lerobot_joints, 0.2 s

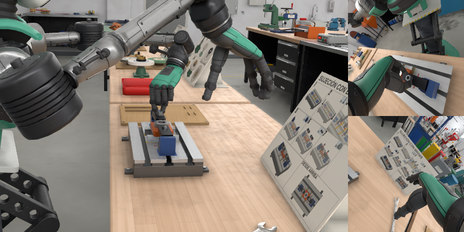R joints 112 90 -73 112 -93 82 -158, 468 -401 258, 0 1 -100, 100 0 0, 96, tips 15 -12 123, 21 106 124, 4 106 125, -13 107 122, -28 104 102. L joints 103 24 -92 71 129 -94 -96, 489 41 106, 1 0 -100, 82 57 1, 9, tips 16 -31 124, 15 -63 125, 7 -45 63, -10 -42 56, -22 -42 51. Torso joints 204. Base. Camera 32 -1099 437, 39 88 -27, 92 -39 4
{"right_j1.pos": 111.9, "right_j2.pos": 89.7, "right_j3.pos": -73.1, "right_j4.pos": 111.7, "right_j5.pos": -92.7, "right_j6.pos": 82.4, "right_j7.pos": -157.7, "right_grip.pos": 100, "right_thumb_x.pos": 15.0, "right_thumb_y.pos": -12.1, "right_thumb_z.pos": 123.1, "right_index_x.pos": 21.1, "right_index_y.pos": 105.7, "right_index_z.pos": 124.2, "right_middle_x.pos": 4.0, "right_middle_y.pos": 106.3, "right_middle_z.pos": 125.3, "right_ring_x.pos": -12.5, "right_ring_y.pos": 106.7, "right_ring_z.pos": 121.6, "right_little_x.pos": -28.1, "right_little_y.pos": 104.4, "right_little_z.pos": 102.2, "left_j1.pos": 102.9, "left_j2.pos": 23.6, "left_j3.pos": -92.1, "left_j4.pos": 71.3, "left_j5.pos": 129.2, "left_j6.pos": -94.4, "left_j7.pos": -96.3, "left_grip.pos": 9, "left_thumb_x.pos": 15.6, "left_thumb_y.pos": -30.5, "left_thumb_z.pos": 124.4, "left_index_x.pos": 15.1, "left_index_y.pos": -63.4, "left_index_z.pos": 125.5, "left_middle_x.pos": 6.7, "left_middle_y.pos": -45.1, "left_middle_z.pos": 62.8, "left_ring_x.pos": -9.8, "left_ring_y.pos": -41.6, "left_ring_z.pos": 56.2, "left_little_x.pos": -22.0, "left_little_y.pos": -41.8, "left_little_z.pos": 50.6, "t1.pos": 204.3, "forward.pos": 0.0, "left.pos": 0.0, "turn_left.pos": 0.0}

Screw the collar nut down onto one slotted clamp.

{"right_j1.pos": 111.9, "right_j2.pos": 89.7, "right_j3.pos": -73.1, "right_j4.pos": 111.8, "right_j5.pos": -92.7, "right_j6.pos": 82.4, "right_j7.pos": -157.7, "right_grip.pos": 100, "right_thumb_x.pos": 14.9, "right_thumb_y.pos": -12.0, "right_thumb_z.pos": 123.1, "right_index_x.pos": 21.1, "right_index_y.pos": 105.6, "right_index_z.pos": 124.3, "right_middle_x.pos": 3.9, "right_middle_y.pos": 106.3, "right_middle_z.pos": 125.3, "right_ring_x.pos": -12.6, "right_ring_y.pos": 106.7, "right_ring_z.pos": 121.6, "right_little_x.pos": -28.2, "right_little_y.pos": 104.3, "right_little_z.pos": 102.2, "left_j1.pos": 103.9, "left_j2.pos": 32.3, "left_j3.pos": -93.2, "left_j4.pos": 81.9, "left_j5.pos": 129.4, "left_j6.pos": -79.3, "left_j7.pos": -77.1, "left_grip.pos": 19, "left_thumb_x.pos": 15.6, "left_thumb_y.pos": -24.7, "left_thumb_z.pos": 124.5, "left_index_x.pos": 15.3, "left_index_y.pos": -68.8, "left_index_z.pos": 125.5, "left_middle_x.pos": 6.7, "left_middle_y.pos": -45.1, "left_middle_z.pos": 67.9, "left_ring_x.pos": -9.9, "left_ring_y.pos": -40.1, "left_ring_z.pos": 60.8, "left_little_x.pos": -21.5, "left_little_y.pos": -39.7, "left_little_z.pos": 54.1, "t1.pos": 204.4, "forward.pos": 0.0, "left.pos": 0.0, "turn_left.pos": 0.0}
